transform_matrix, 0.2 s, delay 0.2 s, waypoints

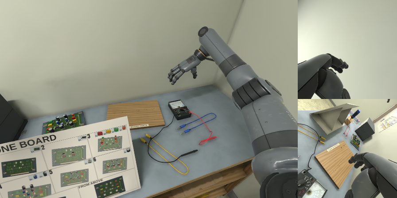R 672 -409 231, 23 -1 -97, 0 100 -1, 96, tips 17 -25 116, 30 118 116, 6 119 117, -19 119 114. L 644 322 536, 85 26 -46, -52 30 -80, 96, tips 17 13 122, 29 -106 123, 6 -107 125, -18 -107 121. Base. Head -18 39. Camera 131 -27 603, 74 -25 -63, -32 -95 0
right matrix: -0.974 -0.002 0.225 0.672 -0.005 1.000 -0.013 -0.409 -0.225 -0.014 -0.974 0.231; gripper: 0.096; thumb: 0.017 -0.025 0.116; index: 0.030 0.118 0.116; middle: 0.006 0.119 0.117; ring: -0.019 0.119 0.114
left matrix: 0.069 -0.520 0.851 0.644 -0.920 0.297 0.256 0.322 -0.386 -0.801 -0.458 0.536; gripper: 0.096; thumb: 0.017 0.013 0.122; index: 0.029 -0.106 0.123; middle: 0.006 -0.107 0.125; ring: -0.018 -0.107 0.121
base: 0.000 0.000 0.000
head: -0.321 0.679

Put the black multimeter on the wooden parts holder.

right matrix: -0.974 -0.002 0.225 0.671 -0.005 1.000 -0.013 -0.409 -0.224 -0.014 -0.974 0.172; ring: -0.020 0.119 0.114
left matrix: 0.065 -0.533 0.844 0.644 -0.923 0.290 0.254 0.322 -0.380 -0.795 -0.473 0.477
base: 0.000 0.000 -0.001
